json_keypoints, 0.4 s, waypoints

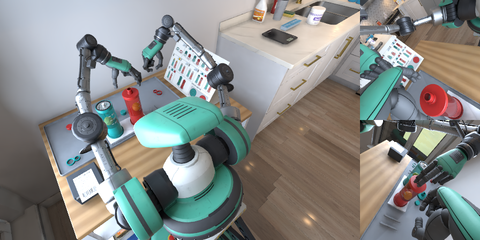R 572 -167 276, -1 -1 -100, 9 100 -1, 5, tips 17 32 106, 18 62 108, 7 43 74, -10 41 66, -22 39 59. L 571 -20 266, 0 -1 -100, 45 89 -1, 90, tips 15 5 124, 24 -99 125, 6 -100 125, -10 -40 66, -21 -39 60. Base. Camera -116 193 786, 53 -39 -75, -61 -79 -2
{"right": {"points": [573.2, -166.8, 396.0, 570.9, -180.0, 276.1, 573.2, -154.9, 275.9], "thumb": [17.4, 32.5, 106.2], "index": [17.8, 62.1, 108.1], "middle": [6.5, 43.3, 74.1], "ring": [-10.2, 40.5, 66.1], "little": [-21.6, 38.9, 59.4]}, "left": {"points": [571.5, -18.6, 385.8, 596.1, 29.3, 265.3, 546.4, -68.6, 266.3], "thumb": [15.1, 5.4, 124.3], "index": [23.6, -99.2, 125.3], "middle": [6.2, -99.5, 125.0], "ring": [-10.3, -40.1, 65.8], "little": [-21.2, -38.9, 59.5]}, "base": [0.0, 0.0, 0.000]}

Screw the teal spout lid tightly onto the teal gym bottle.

{"right": {"points": [573.4, -166.8, 395.5, 571.0, -180.3, 275.6, 573.3, -154.6, 275.5], "thumb": [17.4, 32.6, 106.3], "index": [17.3, 62.3, 107.9], "middle": [6.5, 43.4, 74.3], "ring": [-10.2, 40.6, 66.2], "little": [-20.8, 38.9, 58.7]}, "left": {"points": [604.8, 91.6, 385.3, 636.3, 141.2, 266.3, 610.8, 30.7, 267.5], "thumb": [15.1, 7.4, 124.3], "index": [23.6, -101.2, 125.3], "middle": [6.2, -101.5, 125.0], "little": [-20.8, -39.0, 59.6]}, "base": [-0.1, 0.1, 0.000]}
